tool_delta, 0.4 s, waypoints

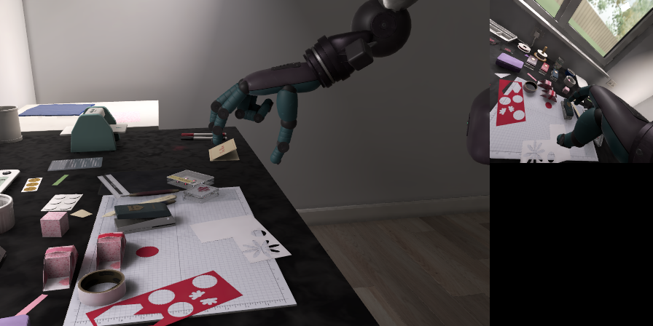R 3 171 638, -32 95 3, -94 -32 9, 72, tips 15 3 125, 24 90 126, 6 91 125, -10 40 66, -21 39 59. Camera 344, 0 30 95, 100 0 0

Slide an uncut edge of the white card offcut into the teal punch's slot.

R495494515505502493485t501514500i500494500m500493499r500500498l500500499
